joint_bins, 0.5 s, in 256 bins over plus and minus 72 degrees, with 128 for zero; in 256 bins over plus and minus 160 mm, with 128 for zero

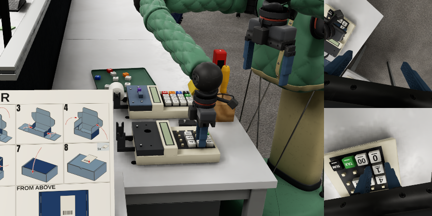R joints 95 2 -104 87 -85 76 -72, 713 254 56, 0 0 -100, 42 91 0, 30. L joints 110 67 -91 103 -79 105 -142, 716 466 353, 0 0 -100, 0 100 0, 110. Torso joints 524. Base. Camera 1479 1145 711, -51 -74 -43, -84 55 5

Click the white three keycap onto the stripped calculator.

133 136 129 138 131 129 132 70 128 128 128 128 128 128 128 255 127 128 128 128
